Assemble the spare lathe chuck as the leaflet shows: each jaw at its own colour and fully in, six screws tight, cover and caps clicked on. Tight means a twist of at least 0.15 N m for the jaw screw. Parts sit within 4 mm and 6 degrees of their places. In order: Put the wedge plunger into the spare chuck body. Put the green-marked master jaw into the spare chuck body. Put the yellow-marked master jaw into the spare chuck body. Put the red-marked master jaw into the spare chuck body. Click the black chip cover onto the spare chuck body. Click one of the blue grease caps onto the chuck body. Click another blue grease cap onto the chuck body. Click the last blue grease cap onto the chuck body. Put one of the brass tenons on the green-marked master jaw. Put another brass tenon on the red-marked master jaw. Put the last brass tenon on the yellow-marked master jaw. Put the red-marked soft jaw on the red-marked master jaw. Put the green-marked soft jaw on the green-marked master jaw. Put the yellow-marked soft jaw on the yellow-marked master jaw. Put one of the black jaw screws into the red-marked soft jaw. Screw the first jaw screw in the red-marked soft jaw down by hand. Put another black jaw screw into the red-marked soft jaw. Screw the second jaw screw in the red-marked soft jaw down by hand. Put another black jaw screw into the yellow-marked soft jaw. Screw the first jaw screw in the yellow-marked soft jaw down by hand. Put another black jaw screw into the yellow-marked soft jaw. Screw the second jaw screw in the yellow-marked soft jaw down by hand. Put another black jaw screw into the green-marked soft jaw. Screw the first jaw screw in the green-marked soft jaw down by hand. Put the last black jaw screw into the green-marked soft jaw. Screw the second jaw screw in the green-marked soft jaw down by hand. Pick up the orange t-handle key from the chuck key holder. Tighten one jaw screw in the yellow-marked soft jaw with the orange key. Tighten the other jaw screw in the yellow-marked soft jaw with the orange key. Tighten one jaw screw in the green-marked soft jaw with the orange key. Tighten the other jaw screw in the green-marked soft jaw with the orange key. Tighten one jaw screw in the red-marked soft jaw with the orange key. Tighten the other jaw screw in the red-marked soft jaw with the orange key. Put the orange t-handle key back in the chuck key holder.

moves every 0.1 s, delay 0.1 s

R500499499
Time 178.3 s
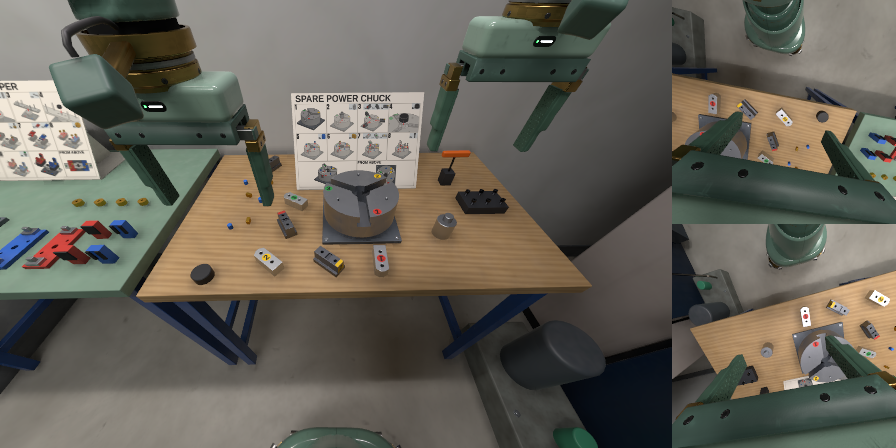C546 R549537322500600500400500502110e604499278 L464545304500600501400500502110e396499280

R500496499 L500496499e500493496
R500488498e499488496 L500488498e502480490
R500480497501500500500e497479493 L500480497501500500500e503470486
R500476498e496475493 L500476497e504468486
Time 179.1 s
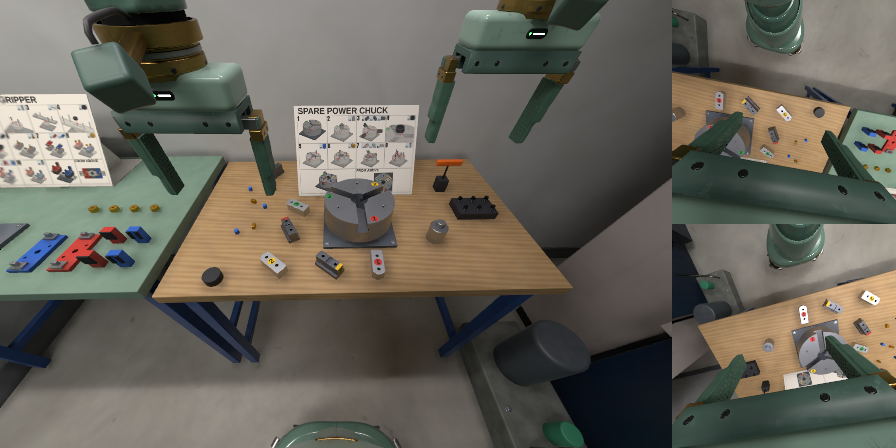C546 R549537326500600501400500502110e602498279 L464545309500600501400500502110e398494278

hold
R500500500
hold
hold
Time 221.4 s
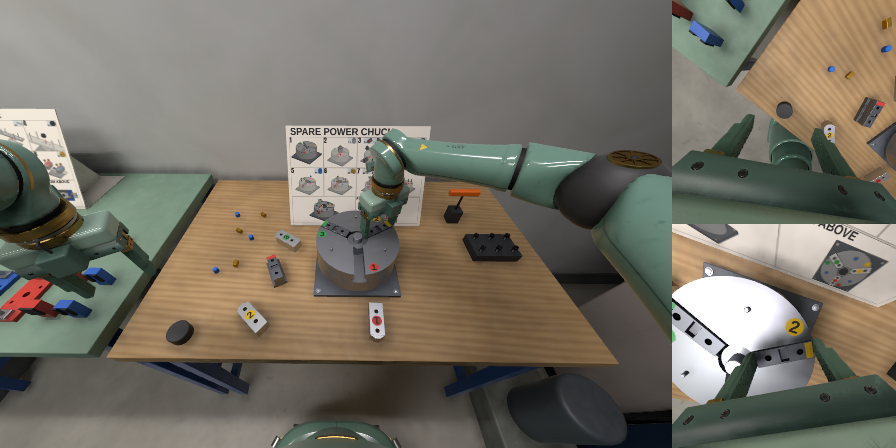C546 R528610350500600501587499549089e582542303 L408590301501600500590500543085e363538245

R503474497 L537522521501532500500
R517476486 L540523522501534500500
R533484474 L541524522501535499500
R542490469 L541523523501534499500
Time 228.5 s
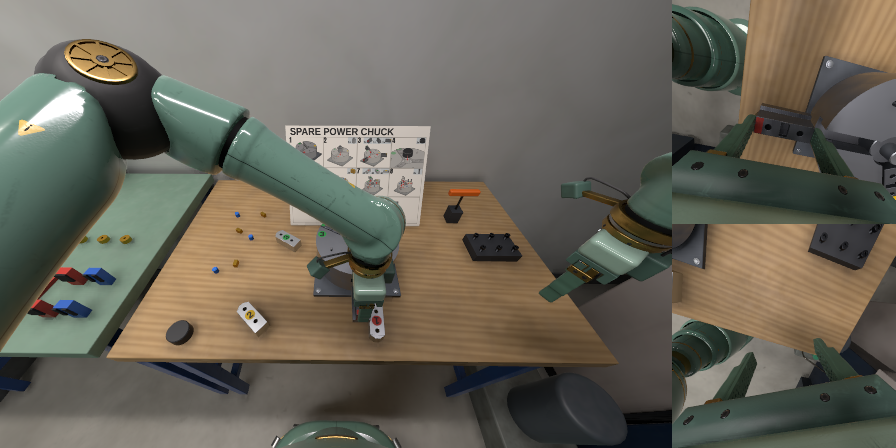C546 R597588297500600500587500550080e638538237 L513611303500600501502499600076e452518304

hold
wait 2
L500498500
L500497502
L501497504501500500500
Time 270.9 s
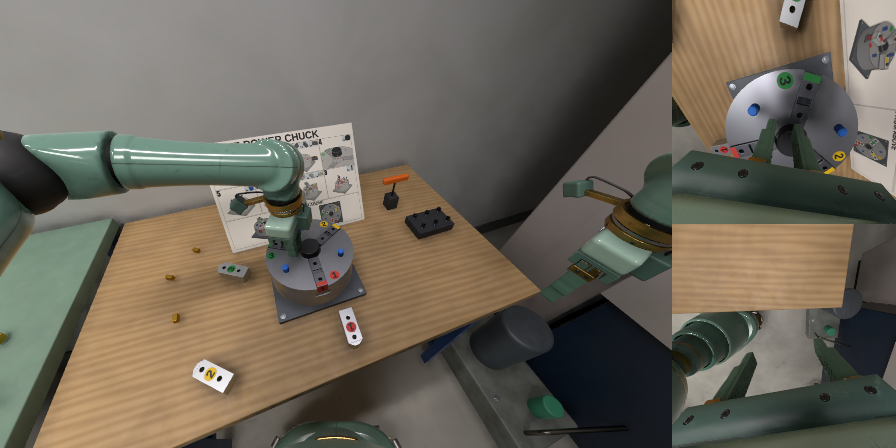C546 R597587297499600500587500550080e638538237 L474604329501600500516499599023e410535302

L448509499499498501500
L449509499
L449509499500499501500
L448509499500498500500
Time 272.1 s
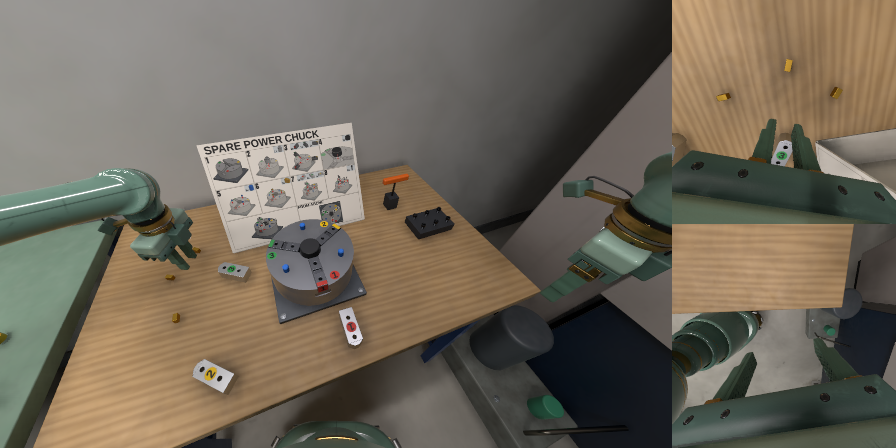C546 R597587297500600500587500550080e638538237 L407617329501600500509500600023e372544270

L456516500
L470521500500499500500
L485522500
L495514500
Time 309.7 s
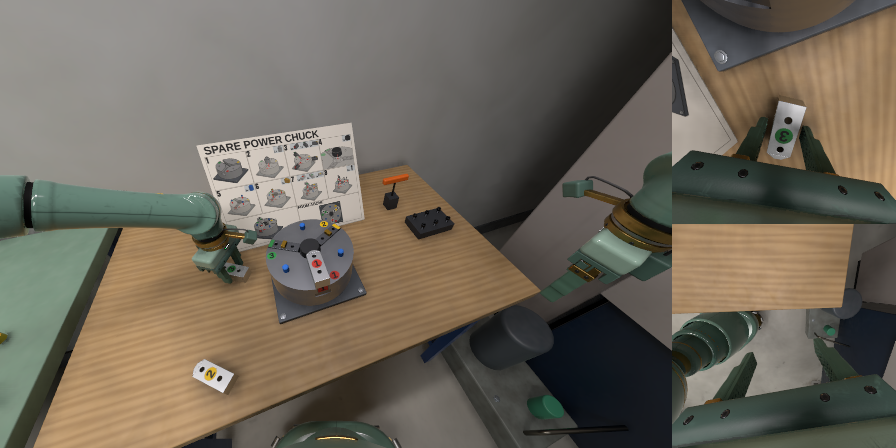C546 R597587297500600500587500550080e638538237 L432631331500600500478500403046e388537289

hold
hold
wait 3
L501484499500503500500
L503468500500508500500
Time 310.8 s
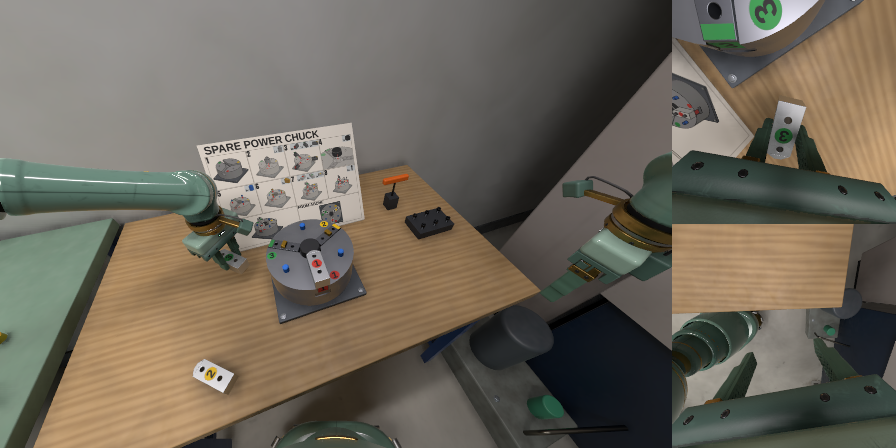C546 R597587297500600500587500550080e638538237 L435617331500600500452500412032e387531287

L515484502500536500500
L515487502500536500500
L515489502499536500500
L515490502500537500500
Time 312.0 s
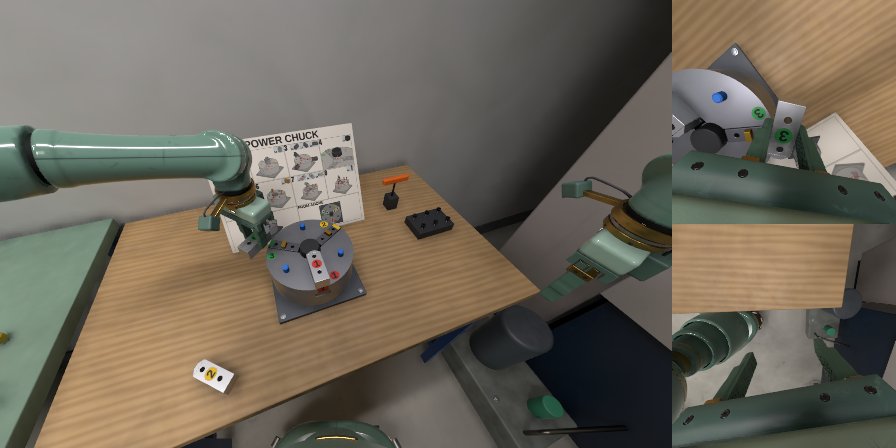C546 R597588297500600500587500550080e638538237 L454602334499600499417500555032e396531295

L515492501500537500500
L515492501500536500500
L514491502500536500500
L515491502500536499500
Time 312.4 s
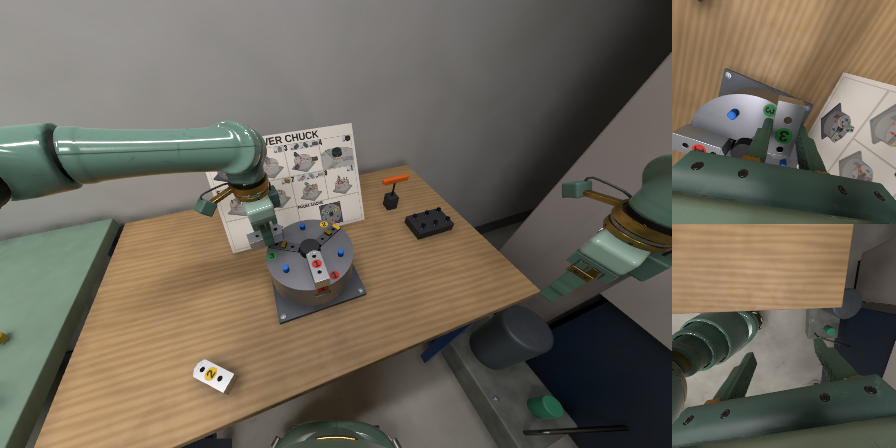C546 R597588297500600500587500550080e638538237 L461599335499600500458499591032e400533297

L515493502501536499500
L513497501501533500500
L508507500500521500500
L504514500500510500500
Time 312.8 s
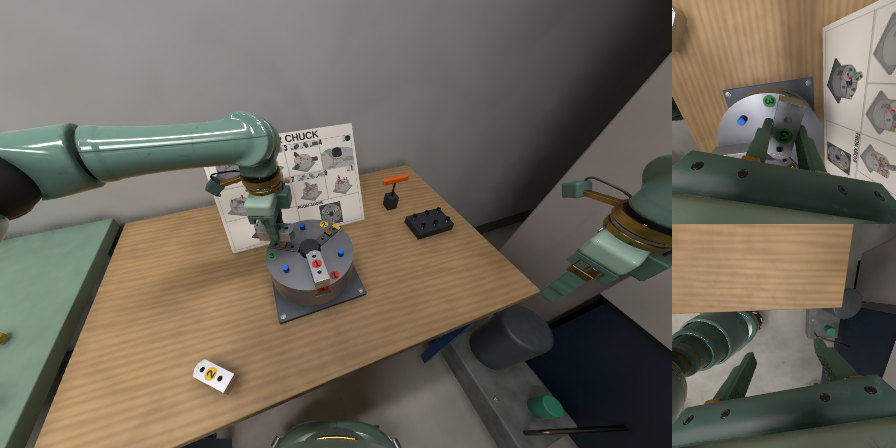C546 R597588297500600500587500550080e638538237 L467597336499600501509499600032e405535300

L501511500
hold
hold
hold
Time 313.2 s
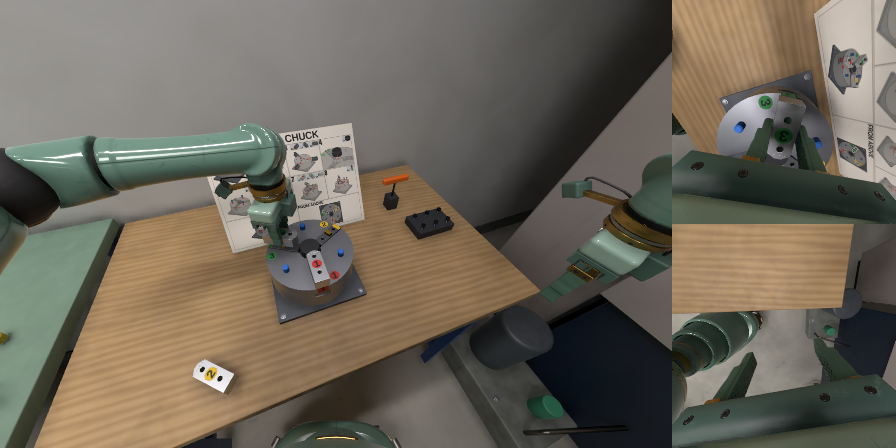C546 R597588297500600500587500550080e638538237 L468601336499600501518500598032e406539300

L500500500500500499500
L500502499
L500503499500500499500
L500503499
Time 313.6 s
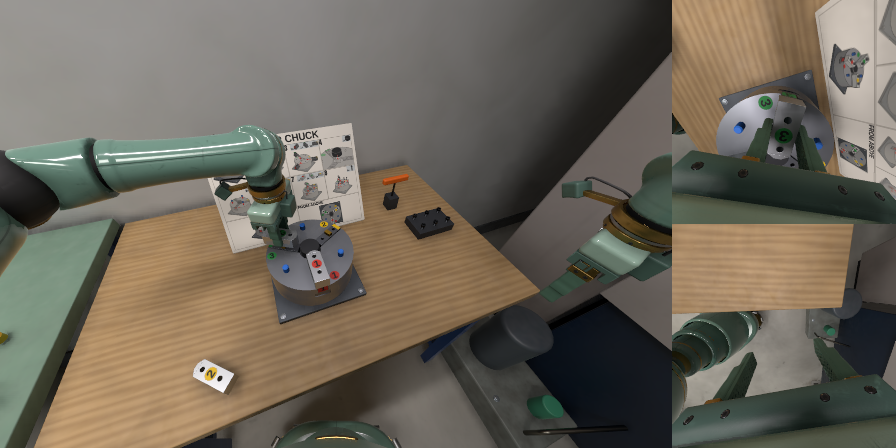C546 R597588297500600500587500550080e638538237 L468602336500600500518499598032e405539300

L500503499500500499500
L500503499
L500504499
L500504500
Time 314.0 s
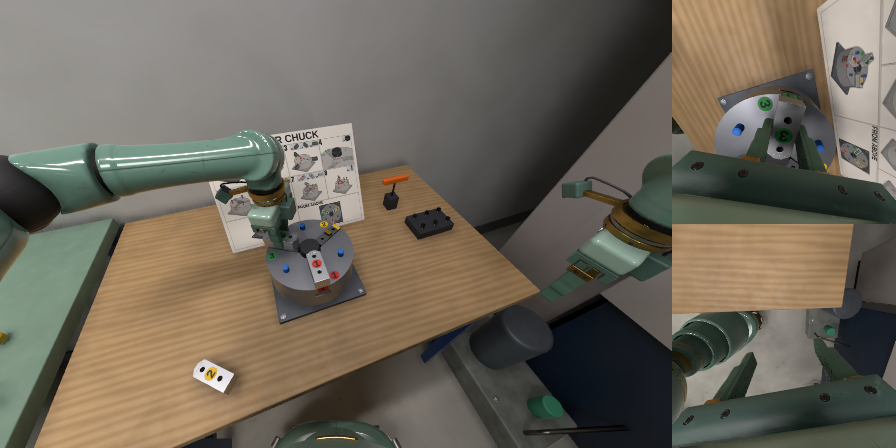C546 R597588297500600500587500550080e638538237 L468604336502600500518499598032e405541300

L500505500
L500504499
L500503499
hold
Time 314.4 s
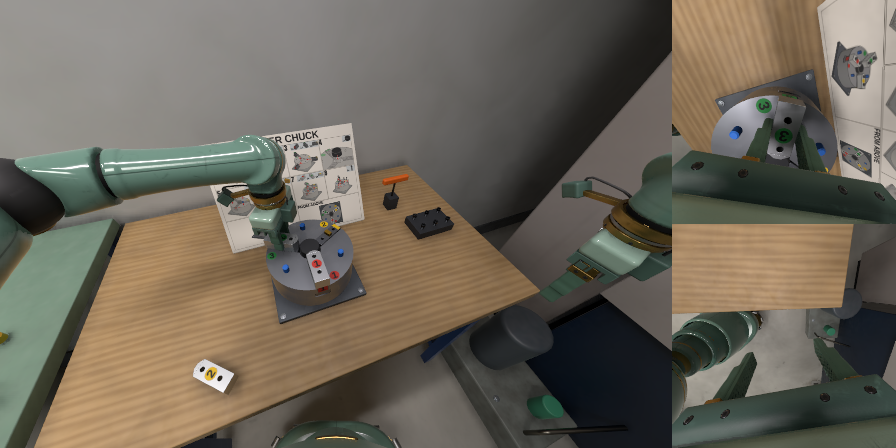C546 R597588297500600500587500550080e638538237 L468605336501600501518499598032e405542300

hold
L500499500500500500500
hold
hold
hold
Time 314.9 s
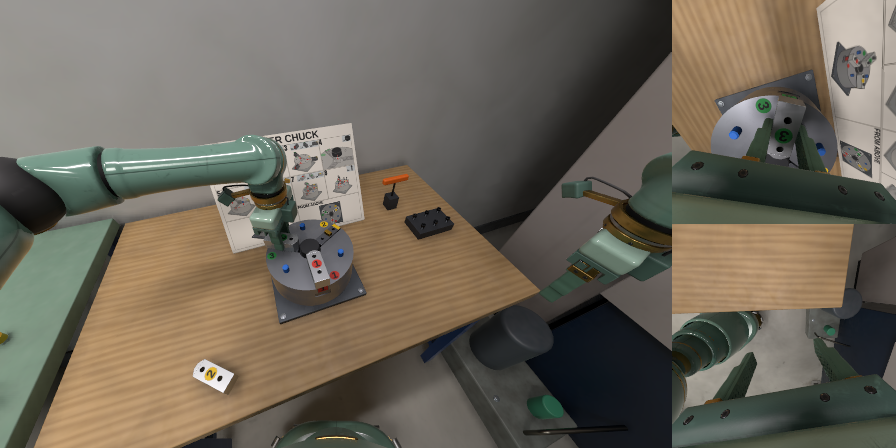C546 R597588297500600500587500550080e638538237 L468605336500600501519499598032e405542300

L500500500500500500515
L500500500500500500510
hold
hold
L499498499
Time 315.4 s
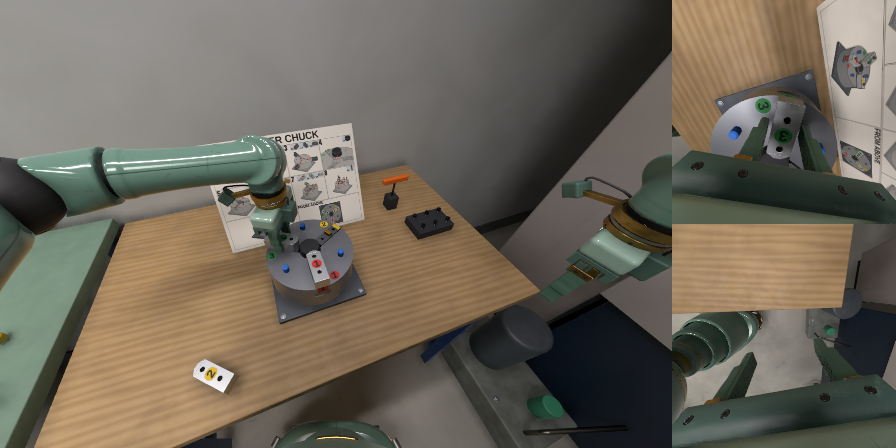C546 R597588297500600500587500550080e638538237 L468605336500600501519499598042e405542300

L499488499500500499500
L499475498
L487472488
L472477476499500501500
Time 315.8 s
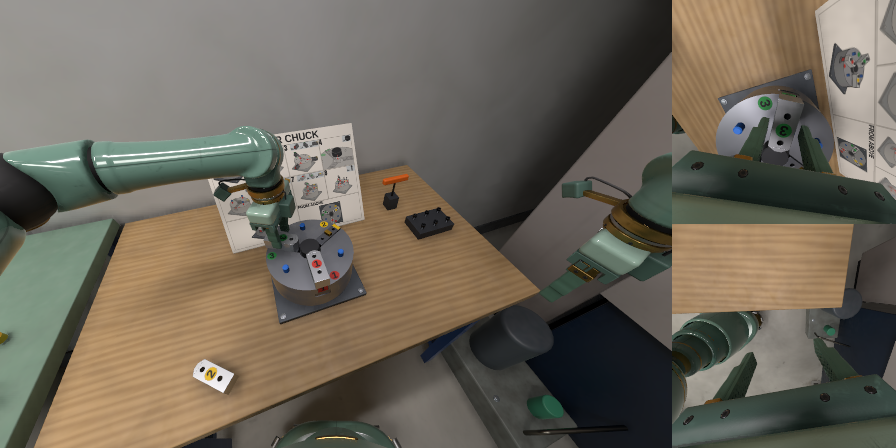C546 R597588297500600500587500550080e638538237 L468602336501600501518499598042e404539300

L461484467
L458491464
L458494463
L457494463
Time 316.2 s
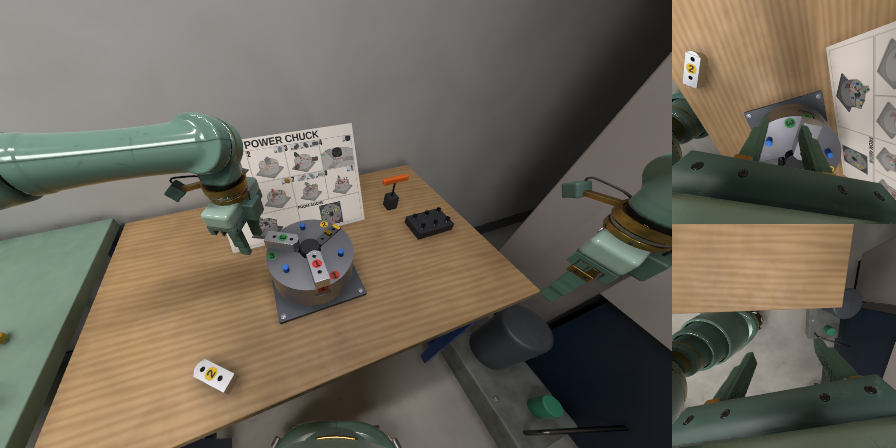C546 R597588297500600500587500550080e638538237 L453593324501600501519499598042e389534289

L457493463
L457494463
L463495468
L470496474
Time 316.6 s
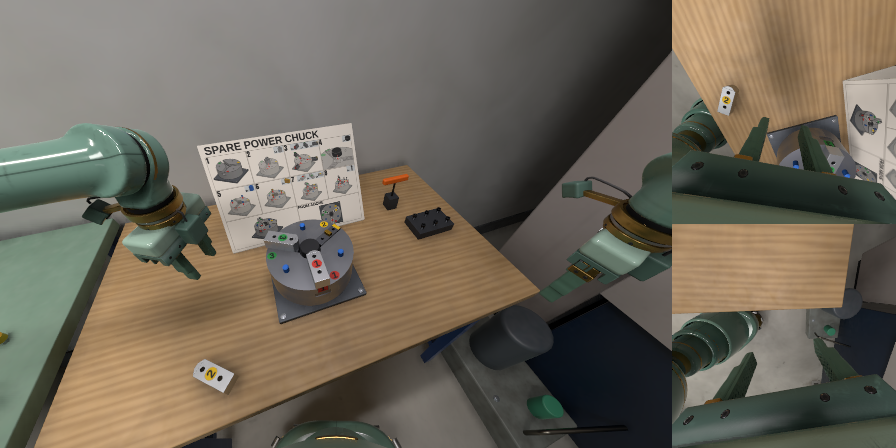C546 R597588297500600500587500550080e638538237 L435590308501600501518499598042e372534270

L483497485
L494499495
hold
hold
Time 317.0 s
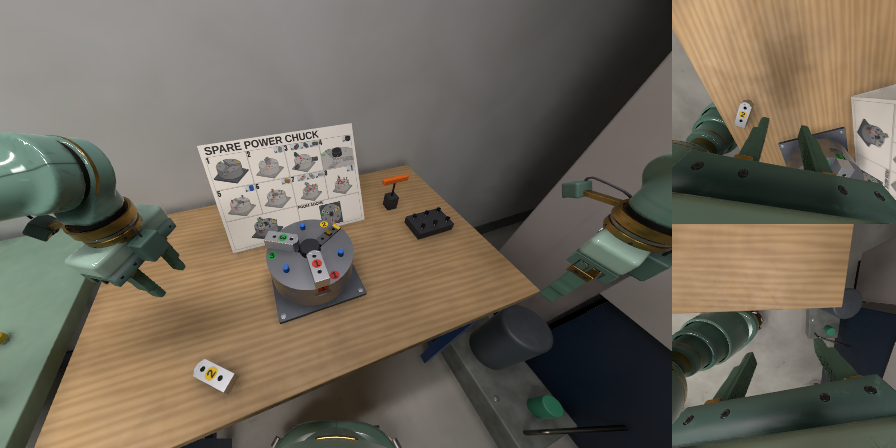C546 R597588297500600500587500550080e638538238 L427589301501600500518499598042e367535259

hold
B500500505
B500500515
B500500527
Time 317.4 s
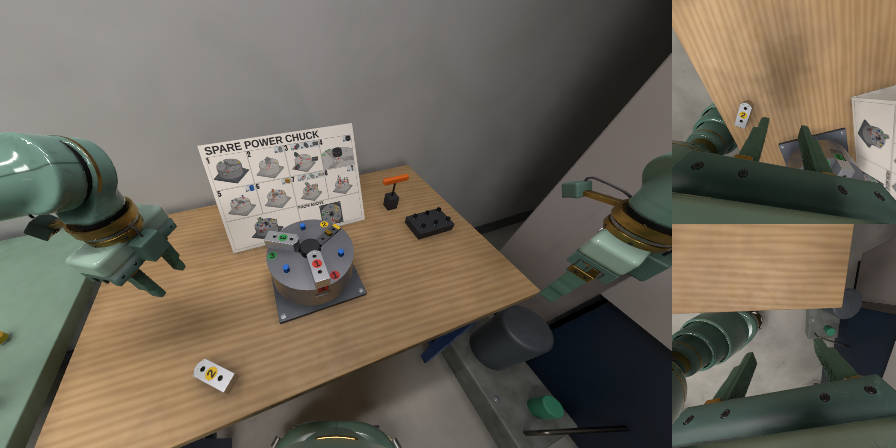C546 R597588297500600500587500550080e638538237 L427589301501600500519500598042e367535260

B500500539
B500499549
B500499558
B500500566
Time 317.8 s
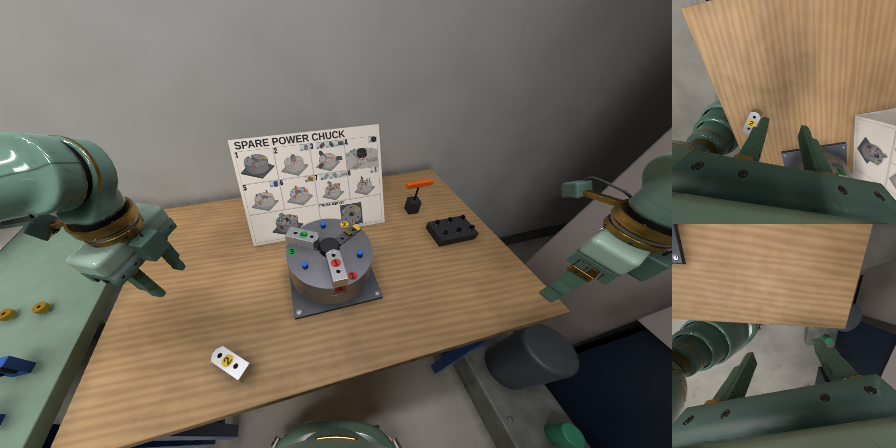C546 R597588297500600500587500550080e638538237 L427589301501600500518500598042e367535260

L499500499 B500500572
B500499576
B500499576
B500499576
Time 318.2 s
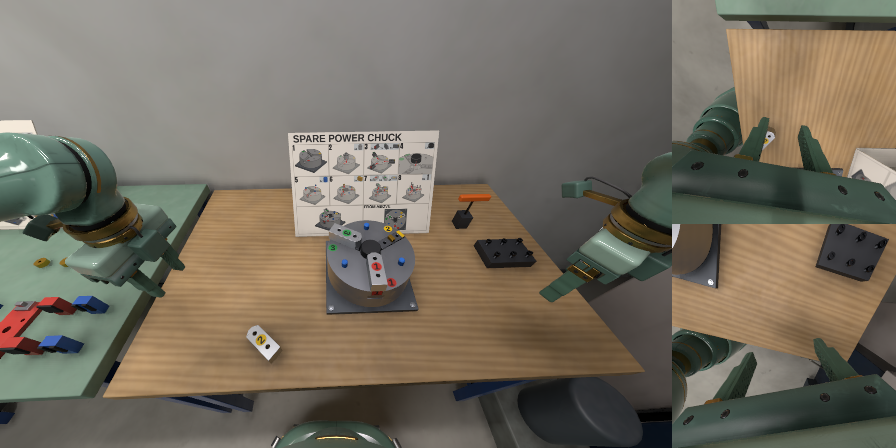C546 R597588297500600500587500550080e638538237 L427589301501600500518500598042e367535259

B500500573
B501500567
B500499560
B500499551
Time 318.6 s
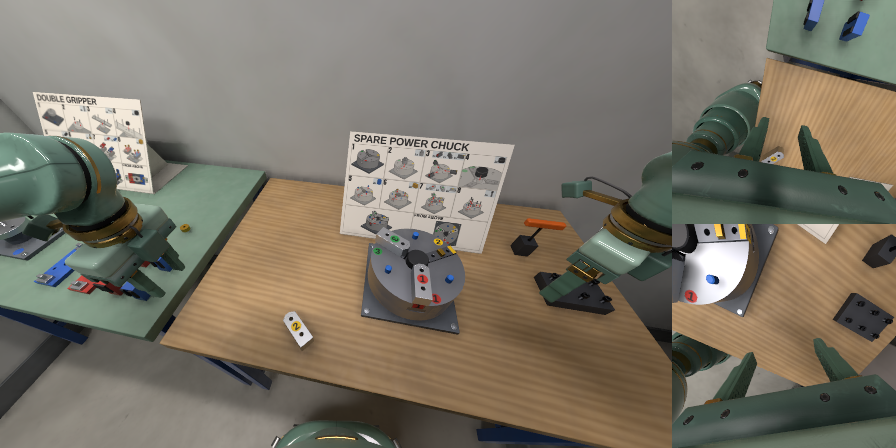C546 R597588297500600500587500550080e638538238 L427589301501600500518500598042e367535259

B500500541
B500500530
B500500517
hold
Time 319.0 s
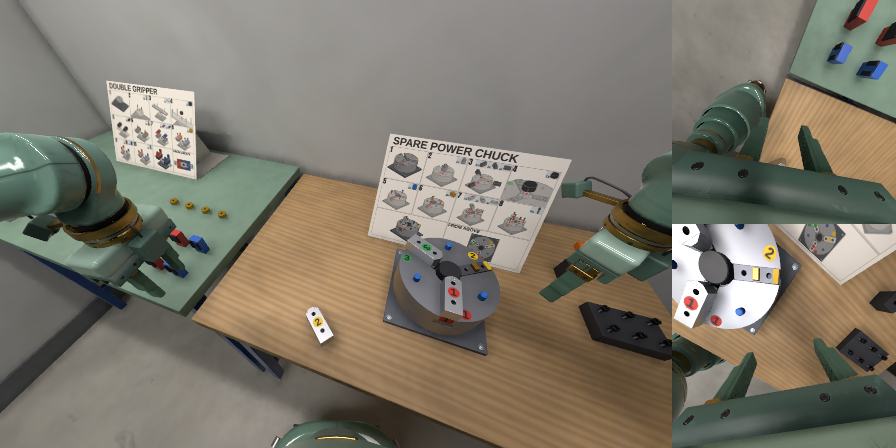C546 R597588297500600500587500550080e638538237 L427589301501600500518500598042e367535259

hold
hold
hold
R485502499500500500466 L489499499
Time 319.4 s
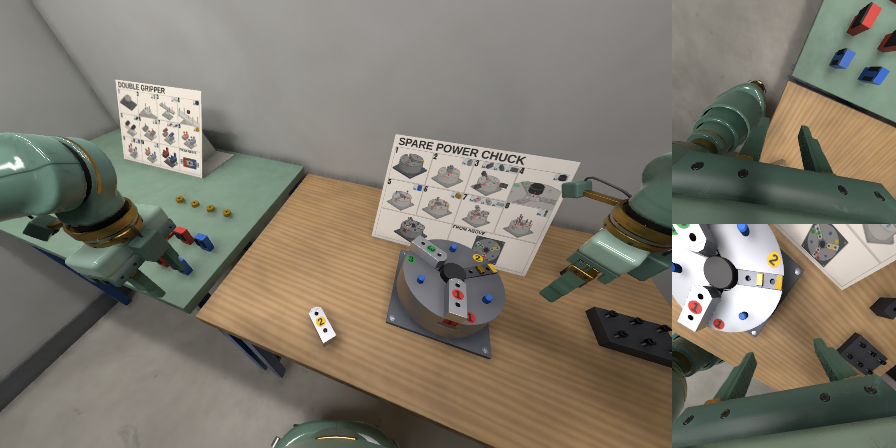C546 R597588297500600500587500550080e638538237 L426589301501600500518500598042e367535259

R469504499 L477499499
R456505499 L466499499
R449506499 L461498499500500501500
R447507498 L466498499
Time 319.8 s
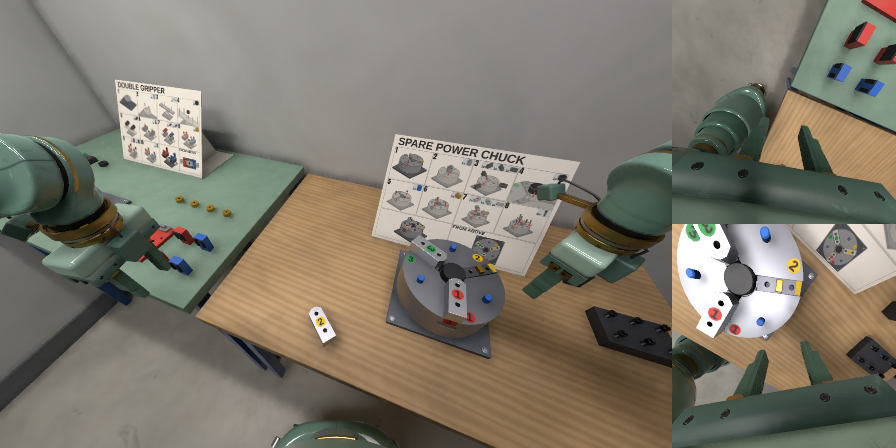C546 R586589298500600500587500550046e636536246 L418589301501600500519500598042e364537252

R448507498 L475499499
R447508499e474495550 L487499499
R446507499
R447507499 L499500500
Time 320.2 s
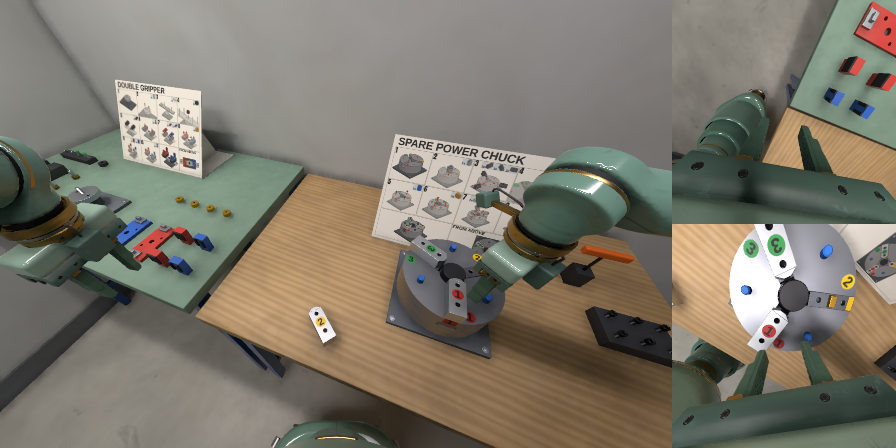C546 R563593297501600500587499550046e628533266 L407588301500600500519500598042e362538244

R447507499
R447507499
R446507499
R446507499
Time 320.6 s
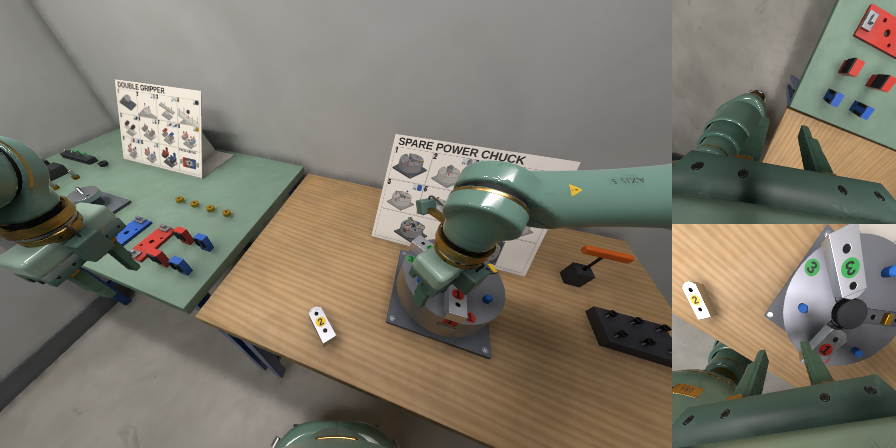C546 R540596297501600500587499550046e611535287 L407588301500600500519500598042e362538244

R446507499
R447508499
R448509500
R449515500
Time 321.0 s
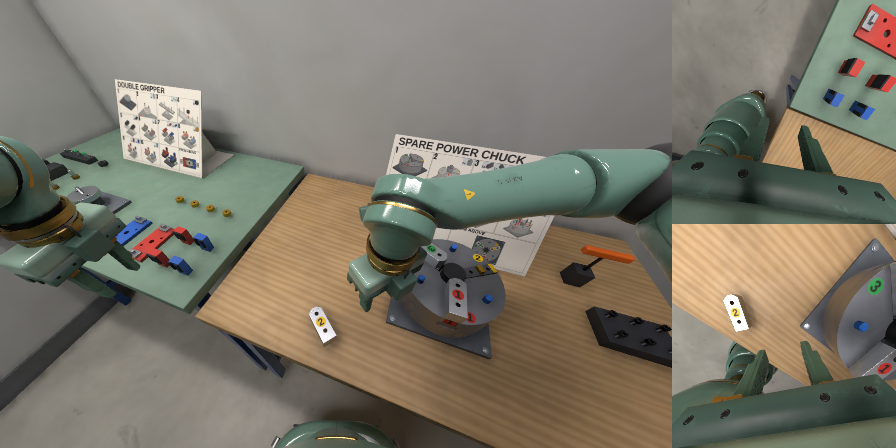C546 R517599297501600500587500550046e588538301 L407588301500600500519500598042e362538244

R453522499
R461533499
R472540500
R485540500
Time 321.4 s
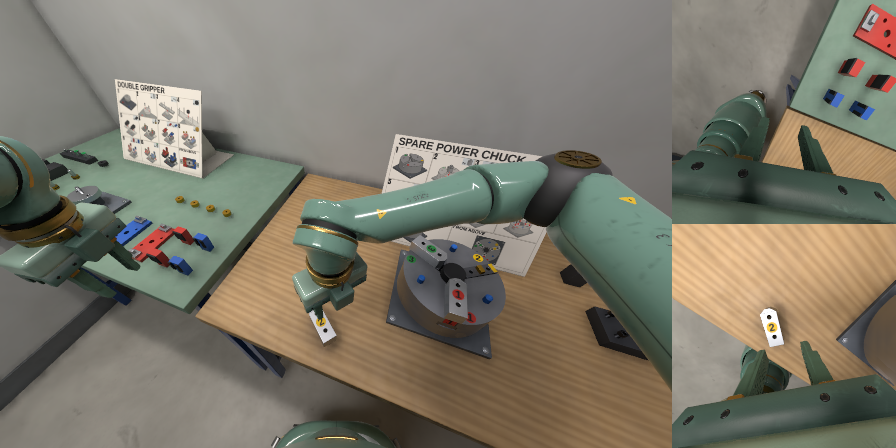C546 R497609296501600500587500550046e568545305 L407588301500600500519500598042e362538244

R494533500
R498518501
hold
hold
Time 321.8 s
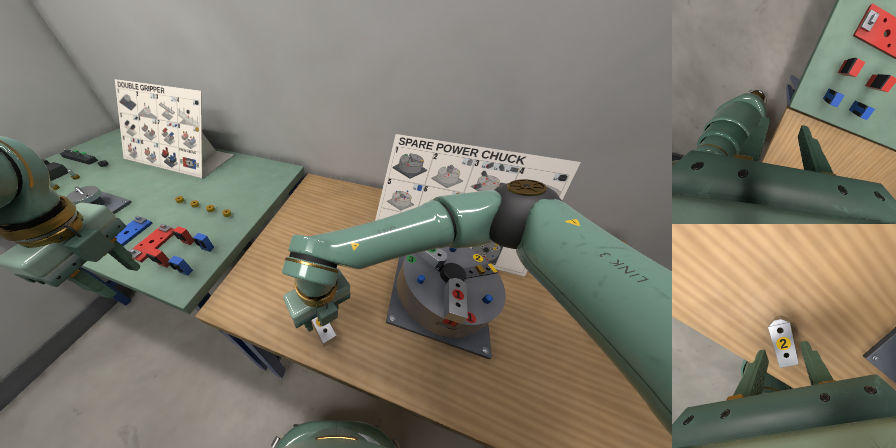C546 R492622296500600500587500550046e562554304 L407588301500600500519500598042e362538244

R501500500500501500500
hold
R500501500
R500506499
